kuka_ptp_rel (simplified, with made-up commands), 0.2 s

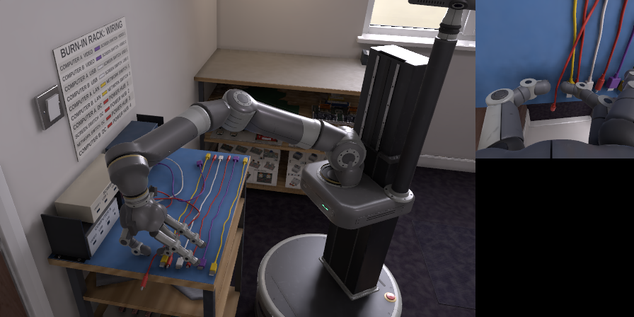R joints 22 66 72 61 -89 110 -149, 718 113 11, -12 7 -99, -84 53 14, 16, tips 0 -20 158, 30 124 157, 0 20 159, -30 124 158. Torso joints 534. Base. Camera 811 856 756, -34 -78 -52, -92 38 3

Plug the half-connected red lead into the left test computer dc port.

PTP_REL {A1 -0.43, A2 -0.95, A3 -0.32, A4 -0.83, A5 0.41, A6 1.05, A7 -0.90}
GRIP(17.7)
